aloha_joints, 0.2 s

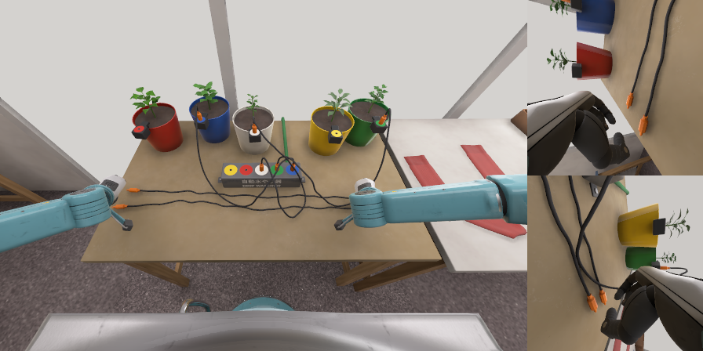R joints 77 48 -118 116 14 -93 78, 431 -337 49, -1 -64 -77, 100 -2 0, 9, tips 17 29 107, 18 64 108, 6 43 74. L joints 44 72 -75 113 3 -68 53, 436 470 60, 4 64 -77, -100 6 0, 10, tips 17 -29 106, 18 -65 107, 6 -43 74. Torso joints 326. Base. Head 0 54. Camera 135 0 592, 59 0 -81, 0 -100 0
[0.759, 1.264, -1.313, 1.968, 0.051, -1.194, 0.924, 0.11, 0.017, -0.029, 0.106, 0.018, -0.065, 0.107, 0.006, -0.043, 0.074, 1.348, 0.841, -2.054, 2.016, 0.244, -1.618, 1.355, 0.10, 0.017, 0.029, 0.107, 0.018, 0.064, 0.108, 0.006, 0.043, 0.074, 0.326, 0.000, 0.000, 0.000, 0.000, 0.941]

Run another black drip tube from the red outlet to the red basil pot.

[0.749, 1.199, -1.308, 1.915, 0.051, -1.262, 0.963, 0.10, 0.017, -0.029, 0.106, 0.017, -0.065, 0.108, 0.006, -0.043, 0.074, 1.283, 0.797, -2.057, 1.925, 0.210, -1.590, 1.386, 0.10, 0.018, 0.029, 0.107, 0.017, 0.064, 0.108, 0.006, 0.043, 0.074, 0.326, 0.000, 0.000, 0.000, 0.000, 0.941]
